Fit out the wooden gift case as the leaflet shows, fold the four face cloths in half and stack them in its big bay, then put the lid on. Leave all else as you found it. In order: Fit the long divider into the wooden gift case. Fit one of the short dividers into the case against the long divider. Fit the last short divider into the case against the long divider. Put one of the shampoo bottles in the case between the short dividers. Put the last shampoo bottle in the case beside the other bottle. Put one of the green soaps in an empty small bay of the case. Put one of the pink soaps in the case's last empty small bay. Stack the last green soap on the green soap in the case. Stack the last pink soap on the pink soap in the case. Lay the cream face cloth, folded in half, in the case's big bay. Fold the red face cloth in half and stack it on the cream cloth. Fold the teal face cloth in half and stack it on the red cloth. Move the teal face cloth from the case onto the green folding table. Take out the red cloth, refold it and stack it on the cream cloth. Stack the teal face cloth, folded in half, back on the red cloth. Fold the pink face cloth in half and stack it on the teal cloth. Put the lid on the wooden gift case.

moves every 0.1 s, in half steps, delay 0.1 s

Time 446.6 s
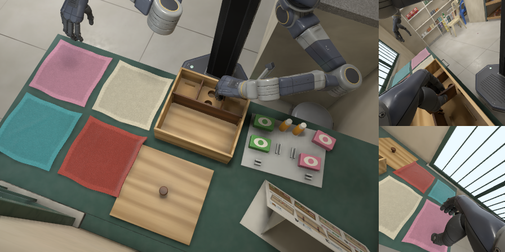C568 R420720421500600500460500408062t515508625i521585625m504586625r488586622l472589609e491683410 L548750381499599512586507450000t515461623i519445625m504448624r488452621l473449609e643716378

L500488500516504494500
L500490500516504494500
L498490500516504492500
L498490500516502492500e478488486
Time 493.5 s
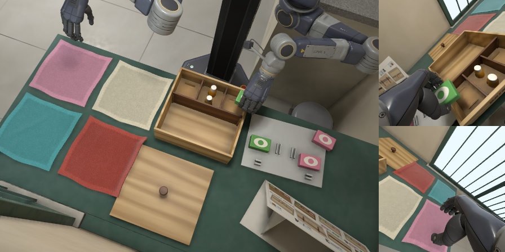C568 R420720421500600500460500408062t515508625i521585625m504586625r488586622l472589609e491683410 L563743371500600500551500586046t515483624i521422625m504423625r488424622l472414610e653692384

L433498531500496500500
L433498529498494500500
L433498529498494500500
L433498531500494500500e401482460
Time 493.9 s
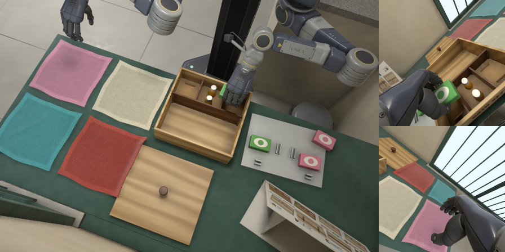C568 R420720421500600500460500408062t515508625i521585625m504586625r488586622l472589609e491683410 L548743377501600500548500588046t515483624i521422625m504423625r488424622l472414610e631688371

L433498529e401484472
L433498529500496500500e400490480
L435498529500494502500e402496488
L435498529500494502500e406496494
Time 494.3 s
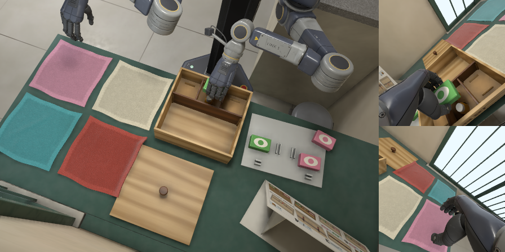C568 R420720421500600500460500408062t515508625i521585625m504586625r488586622l472589609e491683410 L533743383501600500545500589046t515483624i521422625m504423625r488424622l472414610e609686366

L437498529500496500500e412496500
L441500527498496500500e416498506
L447500525498496502500e428502509
L454504521500496502500e442504509
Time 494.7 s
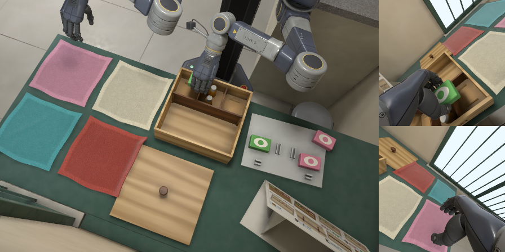C568 R420720421500600500460500408062t515508625i521585625m504586625r488586622l472589609e491683410 L519743389500600500541500591046t515483624i521422625m504423625r488424622l472414610e591685367

L468512515
L482518510
L494522506500500500500
L498522502
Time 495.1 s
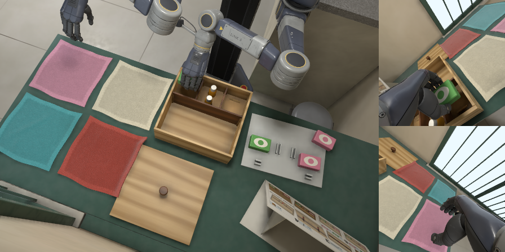C568 R420720421500600500460500408062t515508625i521585625m504586625r488586622l472589609e491683410 L513746392500600500540500592046t515483624i521422625m504423625r488424622l472414610e584687368

L502512502
L502502502
hold
hold
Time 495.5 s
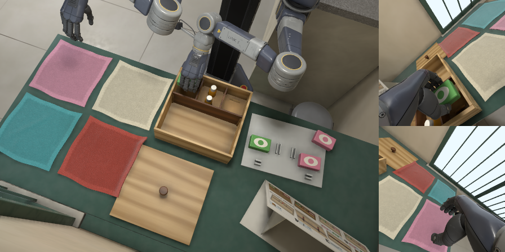C568 R420720421500600500460500408062t515508625i521585625m504586625r488586622l472589609e491683410 L512749392500600500540500592046t515483624i521422625m504423625r488424622l472414610e584689368

hold
L504504500
L504508500
L504510500
L502510502
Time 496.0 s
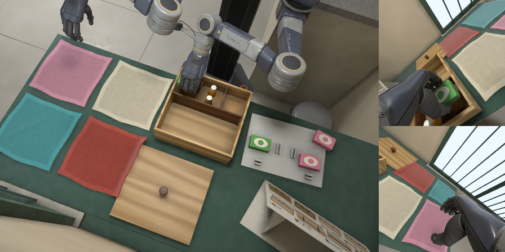C568 R420720421500600500460500408062t515508625i521585625m504586625r488586622l472589609e491683410 L513750392500600500540500592046t515483624i521422625m504423625r488424622l472414610e584689368

L502510502
L502508502
L502508500
L502508502
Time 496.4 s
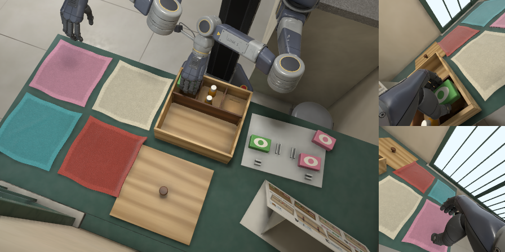C568 R420720421500600500460500408062t515508625i521585625m504586625r488586622l472589609e491683410 L513753392500600500540500592046t515483624i521422625m504423625r488424622l472414610e584691368

L502510502
L502510502e496500502
L502510500
L502508500
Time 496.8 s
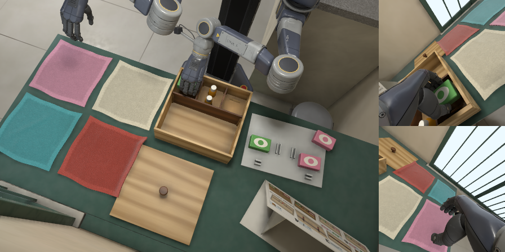C568 R420720421500600500460500408062t515508625i521585625m504586625r488586622l472589609e491683410 L513755392500600500540500592046t515483624i521422625m504423625r488424622l472414610e583691368

L502508502
L502508502
L502510502
L502510502
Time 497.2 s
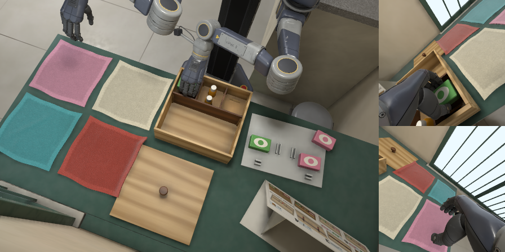C568 R420720421500600500460500408062t515508625i521585625m504586625r488586622l472589609e491683410 L513758392500600500540500592046t515483624i521422625m504423625r488424622l472414610e583693368

L502508502
L502510500t500462488r500507498
L502510498
L502510498
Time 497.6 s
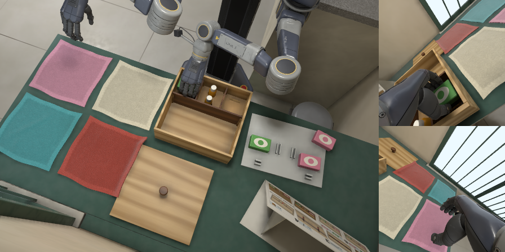C568 R420720422500600500460500408062t515508625i521585625m504586625r488586622l472589609e491683410 L513759392500600499540500592046t515484624i521423625m504424625r487425622l472414610e582694368

L502498500500500500500
L500496498
hold
hold
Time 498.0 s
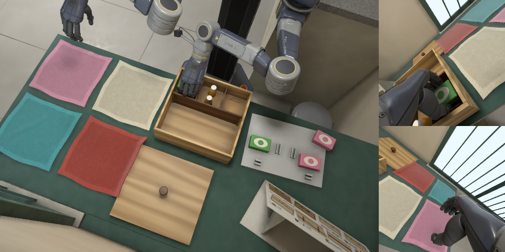C568 R420720421500600500460500408062t515508625i521585625m504586625r488586622l472589609e491683410 L513759392500600499540501592046t515484624i521423625m504424625r487425621l472414610e582694368

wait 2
L502498498t500463489i500520496m501510498r500505499
L502494496t500481497i500509499m501505499r500502500
L500490496t500501500i500499500m499500500r501500500
L500492498t500501500i500498500m500498500r500499500l500498500
Lt500502500i500497500m500497500r500497500
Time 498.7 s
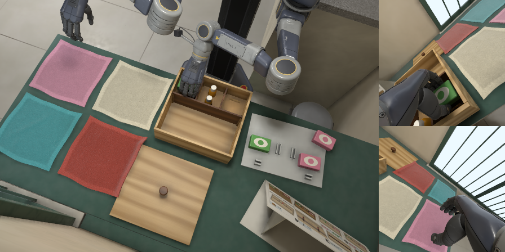C568 R420720421500600500460500408062t515508625i521585625m504586625r488586622l472589609e491683410 L512758392500600499540500592048t515487625i521422625m504424626r487424622l472414610e583694368

Lt500502500i500496500m500495500r500495500l500496499
Li500497500m500494500r500496500l500498499
Lt500502499i500501500m500493500l500501500
Lt500503499i500502500m500492500l500504501
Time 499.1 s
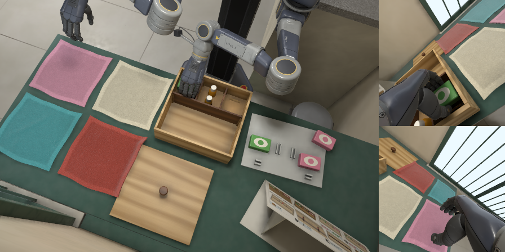C568 R420720421500600500460500408062t515508625i521585625m504586625r488586622l472589609e491683410 L513758392500600500540500592051t515488625i521418625m504424625r487420622l472411609e583694368

Lm500491500l500505501
Lt499504499m499490500
L502494500t499505499m499489500l500505500
L502494500500500500500m499488500
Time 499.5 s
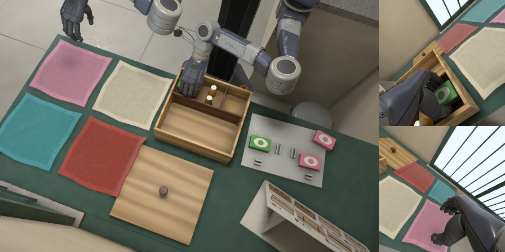C568 R420720421500600500460500408062t515508625i521585625m504586625r488586622l472589609e491683410 L513759392500600500540500592049t515486624i521420625m504424625r487419622l472416610e583694368

L502494500t499507500m500487500
Lt499508500m500486500
hold
Lt499508500m499486501
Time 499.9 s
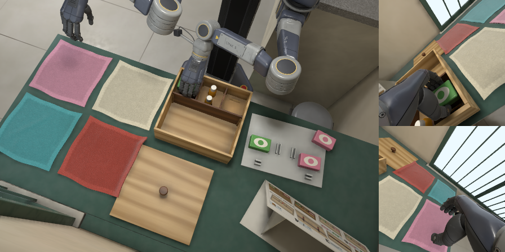C568 R420720421500600500460500408062t515508625i521585625m504586625r488586622l472589609e491683410 L513758392500600499540500592051t515487624i521420625m504421624r487419622l472419610e583693368

Lt500508500m499488501
L502502500t500510499i500497500m500488500r500497500l500497500
L502498500t500509499m500488500l500496499
L502496500t501507500
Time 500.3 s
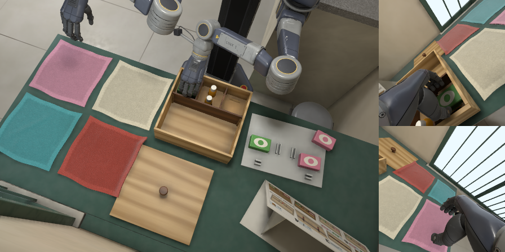C568 R420720421500600500460500408062t515508625i521585625m504586625r488586622l472589609e491683410 L512757392500600499540501592059t514491624i521419625m503416625r487418622l472417610e583693368

L502498502m500489501
Lt501504500
Lt501502500
Lm500492501
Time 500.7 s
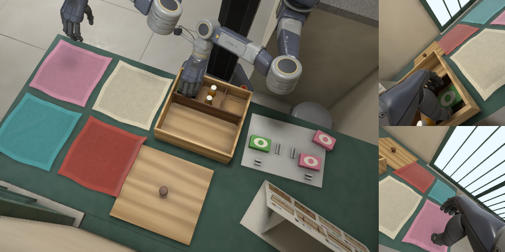C568 R420720421500600500460500408062t515508625i521585625m504586625r488586622l472589609e491683410 L513756392500600499540501592061t515492624i521417625m504413625r487417622l472415609e583693368

Lt501502500
Lm501493501
L500498498t501501500m501494501
L500484498m501495500
L502466500t501500500
L506450500t500498500m500499500e510472502
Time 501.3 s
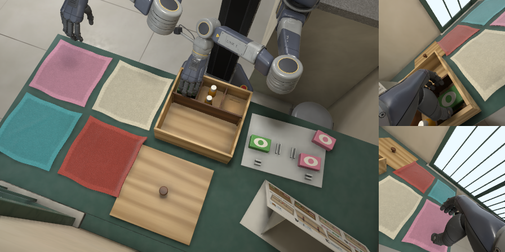C568 R420720421500600500460500408062t515508625i521585625m504586625r488586622l472589609e491683410 L512753391500600499540500592064t516492624i521417625m505408626r487417622l472415609e583691368

L516444498m499502500l500499500e522466500
L540456489m499504500
L564476479500502500500i500499500m500504499r500499500
L585490472502504500500m500505499e604496490
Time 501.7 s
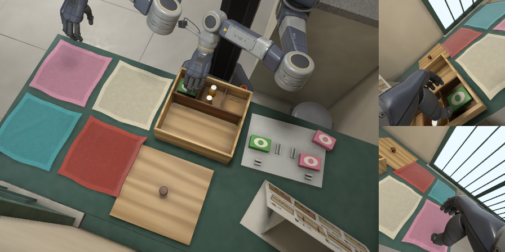C568 R420720422500600500460500408062t515508625i521585625m504586625r488586622l472589609e491683410 L520744389500600499540501592061t516490624i521417625m504412626r487416622l472414609e593686367

L595496468502504500500m500504500l501499500e620498498
L599498468500504500500m500503500e630504509
L601500470500504500500t499500500i500499500m500501500r500499500e638510523
L601500468500504498500e643514537
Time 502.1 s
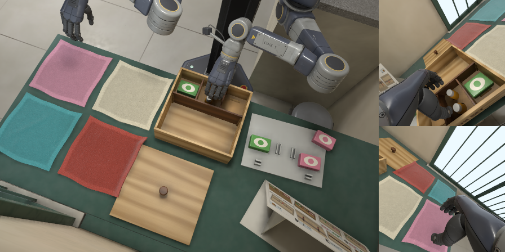C568 R420720421500600500460500408062t515508625i521585625m504586625r488586622l472589609e491683410 L541743382500600500543500590059t515490624i521416625m504416625r487416622l473413609e622687368

L601500468500504498500t500501500e647520555
L599500468e643524573
L599500468500502500500t500501500i500499500m500499500r500499500l500499500e636528593
L599500468500504500500e628530613
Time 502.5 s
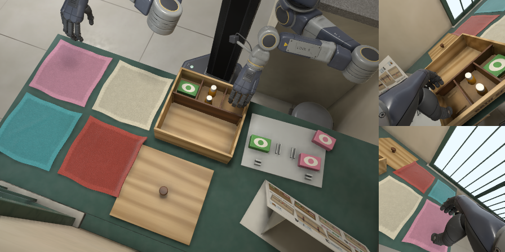C568 R420720421500600500460500408062t515508625i521585625m504586625r488586622l472589609e491683410 L562744374500600500546500589060t515491624i521416625m504416625r487415622l473413609e653692384

L601500468500504500500t500501500e607530626
L601498468500504500500
L599498466i500499500m500499500
L599500466500504498500
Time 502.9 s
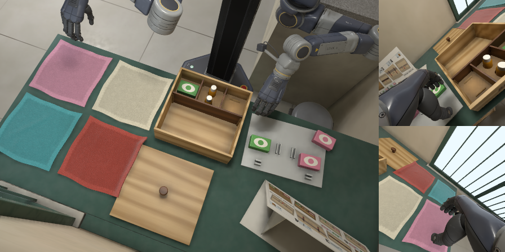C568 R420720421500600500460500408062t515508625i521585625m504586625r488586622l472589609e491683410 L584743367499600500548500588062t515492624i521415625m504415625r487414622l473412609e673700412

L599500468t500501500r500499500l500499500e530524603
L599500468500504498500
L599500468500504500500t500501500i500499500m500499500
L599500468500504500500e501550550
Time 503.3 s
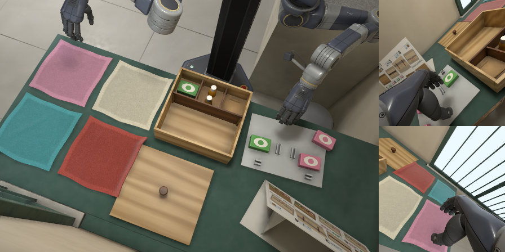C568 R420720421500600500460500408062t515508625i521585625m504586625r488586622l472589609e491682410 L606744359500600500550500586063t515492624i521414625m504414625r487414622l473411609e677706432

L599496466500504498500t500501500r500499500e492588522
L599498468500504498500e482596504
L599500470500504500500t500501500i500499500m500499500l500499500e482568500
L597500470500504498500e486546492
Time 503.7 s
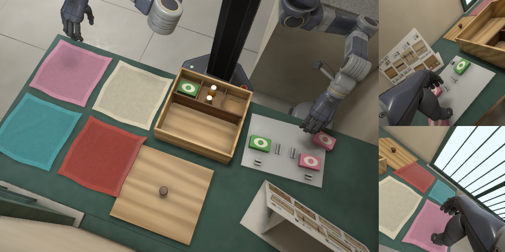C568 R420720421500600500460500408062t515508625i521585625m504586625r488586622l472589609e491683410 L627744352499600500553500585065t515493624i521413625m504413625r487413622l473411609e675723436

L593502470500504498500t500501500r500499500e482546478
L579514474500504498500e479550472
L564530479e474552475
L546544485500502498500e468556479
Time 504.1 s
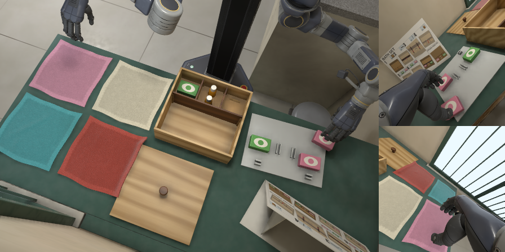C568 R420720421500600500460500408062t515508625i521585625m504586625r488586622l472589609e491683410 L645747346500600501555500584066t515494624i521413625m504413625r487412622l473410609e670734432

L530554491e462562483
L516564496e456566489
L506568500e452566495
L500564502e448562495
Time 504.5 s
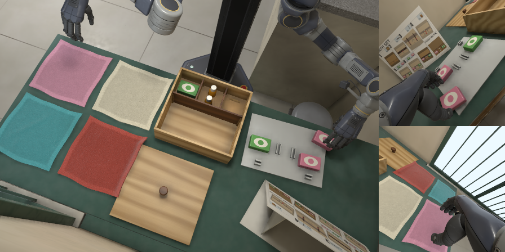C568 R420720421500600500460500408062t515508625i521585625m504586625r488586622l472589609e491683410 L650761344500600501555499583066t515494624i521413625m504413625r487412622l473410609e661748429

L500556502e450554493
L500546502e456542493
L498534502e464530493
L498518504e480516496
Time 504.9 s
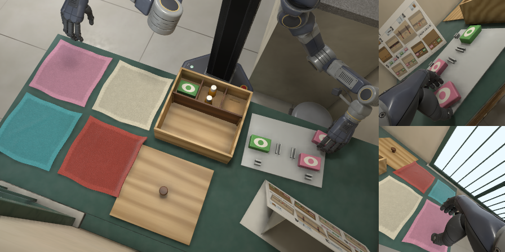C568 R420720421500600500460500408062t515508625i521585625m504586625r488586622l472589609e491683410 L650772344500600501555499583066t515494624i521413625m504413625r487412622l473410609e651758428

hold
L500498502
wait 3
L498498502
hold
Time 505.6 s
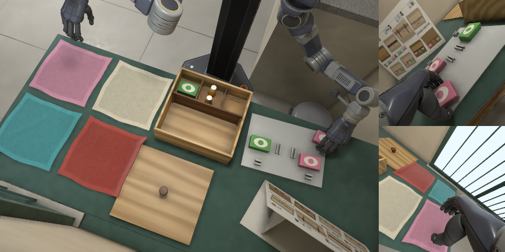C568 R420720421500600500460500408062t515508625i521585625m504586625r488586622l472589609e491683410 L650773344500600501555499583066t515494624i521413625m504413625r487412622l473410609e650758428

hold
Lt500496500i500504500m500504500r500504500l500505500
Lt500495500i500505500m500505500r500505500
Lt500495500i500505500m500505500r500505500l500505500
Lt500495500i500505500m500505500r500505500l500505500
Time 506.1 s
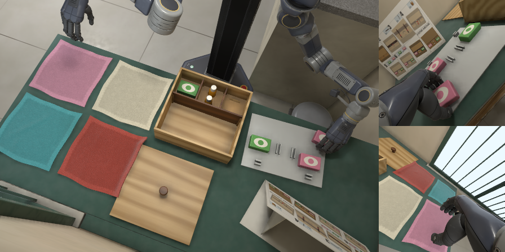C568 R420720421500600500460500408062t515508625i521585625m504586625r488586622l472589609e491683410 L650773344500600501555499583057t515490624i521417625m504417625r487416622l473415609e650759428

Lt500496500i500505500m500505500r500505500l500505500
Lt500496500i500505500m500505500r500505500l500505500
Lt500496500i500499500m500505500r500505500l500505500
Lt500501500i500501500m500499500r500505500l500504500
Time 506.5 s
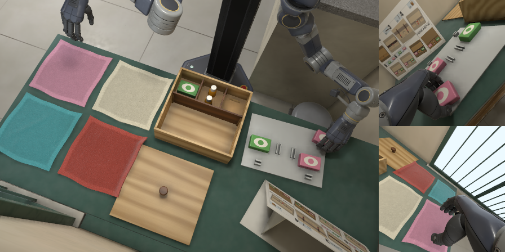C568 R420720421500600500460500408062t515508625i521585625m504586625r488586622l472589609e491683410 L650773344500600501555499583050t515486624i521421625m504422625r487422622l473422609e650759428

Lt501486498i500507499m500503499
Lt502471494i500516498m500507499
Lt503461489i499520496m500510498r501506499
hold
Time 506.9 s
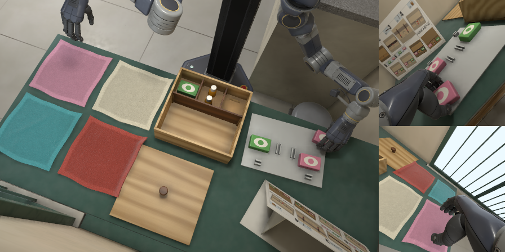C568 R420720421500600500460500408062t515508625i521585625m504586625r488586622l472589609e491683410 L650773344500600501555499583046t516484624i521422625m504423625r487424622l473424609e650759428

L498498502t502462488i499523495m501513497l500503500
hold
Lr501507499
L500496502m500512497
L500486502
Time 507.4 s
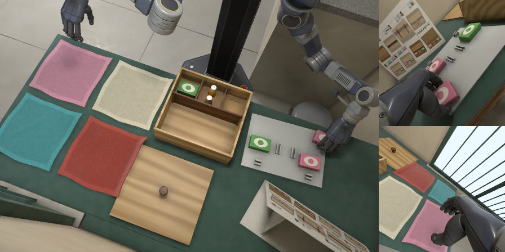C568 R420720421500600500460500408062t515508625i521585625m504586625r488586622l472589609e491683410 L650773344500600501555499583046t516484624i520422625m504423625r488424622l473427609e650759428

L500474504
L498464504
L500456502
L500448502
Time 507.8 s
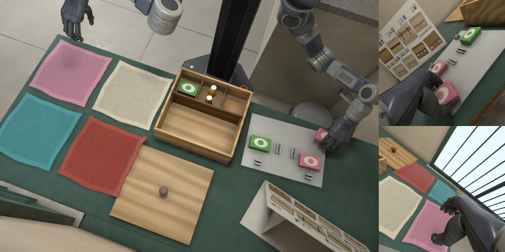C568 R420720421500600500460500408062t515508625i521585625m504586625r488586622l472589609e491683410 L650766344500600501555499583046t516483624i520422625m504423625r488424622l473427609e653756426

L498442502
L496440504
L494438504
L486442508
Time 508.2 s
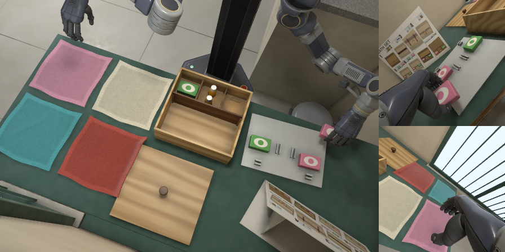C568 R420720421500600500460500408062t515508625i521585625m504586625r488586622l472589609e491683410 L649753344500600501555499583046t516483624i520422625m504423625r488424622l473427609e657750422

L476448512t500462488r500506499e516476488
L464456513500498500500
L454466519500496500500
L442478523500496500500
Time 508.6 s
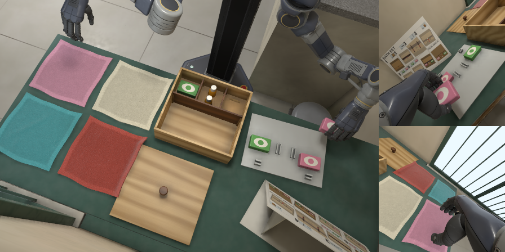C568 R420720421500600500460500408062t515508625i521585625m504586625r488586622l472589609e491683410 L642744347501600501554499584046t516484624i520422625m504423625r487424622l473427609e659747420

L433488527500496500500
L425494528500496500500
L421498528500496502500e486514496
L421500528500496502500
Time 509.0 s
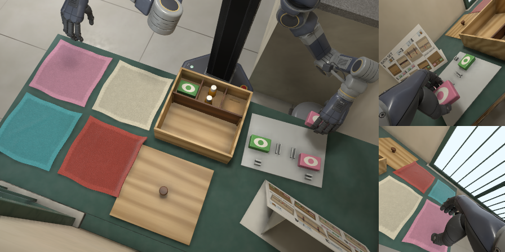C568 R420720421500600500460500408062t515508625i521585625m504586625r488586622l472589609e491683410 L626743352500600500551499586046t516484624i520422625m504423625r487424622l473427609e656750419

L423498530500496500500
L423498530500496500500e502494490
L423498528500496500500e510484490
L423498528500496500500e514476484
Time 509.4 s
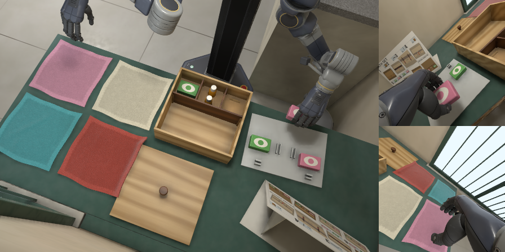C568 R420720421500600500460500408062t515508625i521585625m504586625r488586622l472589609e491683410 L609743358501600501548499587046t516484624i520422625m504423625r487424622l473427609e656750417

L421498528500496502500e520464478
L423498530500496502500e519460468
L423498530500496500500t499462488i500522495m501512497e511456454
L423498528500494500500e503450440
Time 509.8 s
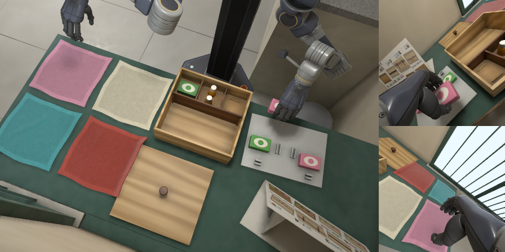C568 R420720421500600500460500408062t515508625i521585625m504586625r488586622l472589609e491683410 L592743365501600501546499589046t516484624i520422625m504423625r487424622l473427609e659742410

L423498528e495444432
L423498528500496502500e484440424
L425498528500494502500e474434419
L427498527e460434419
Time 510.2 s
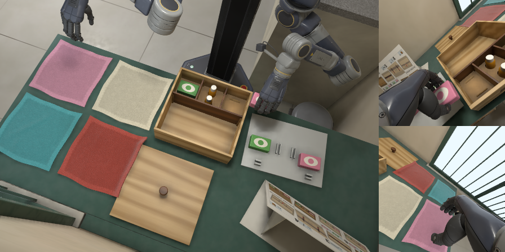C568 R420720421500600500460500408062t515508625i521585625m504586625r488586622l472589609e491683410 L575743370500600501542499591046t515483624i521423625m504423625r487424622l473427609e656728394

L431496527500496500500e448434419
L437498525500496500500e443438429
L444502521500496502500e447442445
L460510515e465454467
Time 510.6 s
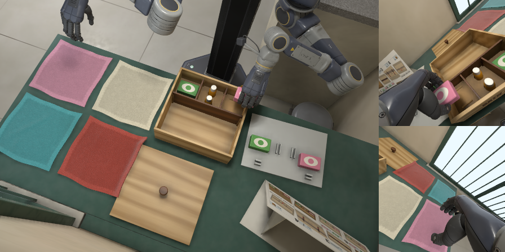C568 R420720421500600500460500408062t515508625i521585625m504586625r488586622l472589609e491683410 L561743375500600501540499592046t515483624i521423625m504423625r487424622l473427609e644714378

L476520512e480478484
L490524508
L496522504
L500514502
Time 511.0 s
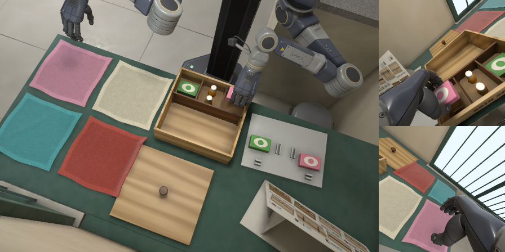C568 R420720421500600500460500408062t515508625i521585625m504586625r488586622l472589609e491683410 L558748376500600501540499592046t515483624i521423625m504423625r487424622l473427609e642713376

hold
hold
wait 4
L502498500
hold
